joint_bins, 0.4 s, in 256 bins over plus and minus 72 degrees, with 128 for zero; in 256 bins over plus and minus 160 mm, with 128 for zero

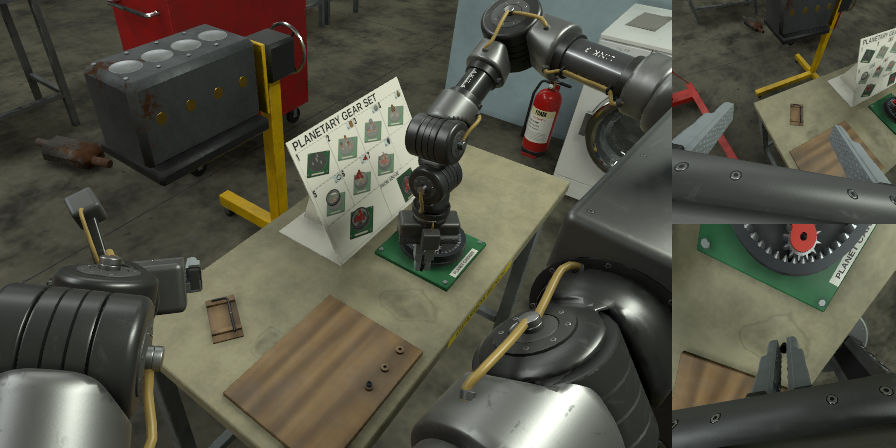R joints 95 16 -124 113 -58 -7 50, 434 -141 92, 0 0 -100, -72 -69 0, 8. L joints 52 87 -30 132 -54 -3 -77, 491 382 402, 72 -40 -56, -53 -84 -8, 110. Torso joints 823. Base. Camera 45 527 821, 53 -56 -64, -72 -69 1

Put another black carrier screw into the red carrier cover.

130 141 127 127 128 130 85 1 128 128 128 128 128 128 128 255 129 128 128 128
